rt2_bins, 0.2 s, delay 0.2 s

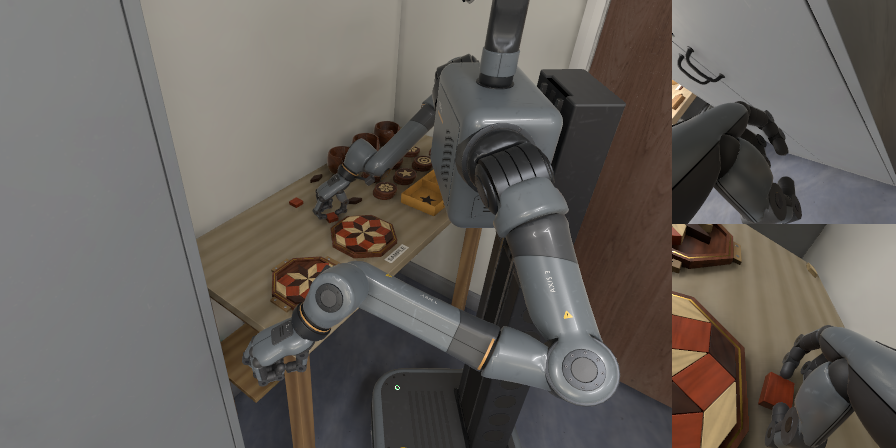R 374 -335 9, 0 0 -100, 96 29 0, 15, tips 17 24 108, 26 67 109, 6 44 68, -13 40 60. L 446 364 172, 0 1 -100, -98 -18 -1, 13, tips 17 -26 108, 26 -67 109, 6 -44 74, -13 -40 67. Base. Camera 331 872 868, 2 -80 -59, -100 -1 -1

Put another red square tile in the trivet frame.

0 131 139 145 128 128 136 253 128 128 128 128 128 128 128 128 127 128 128 128 128 128 128 128 128 128 221 128 128 128 128 128 128 128 128 128 128 128 128 128 128 128
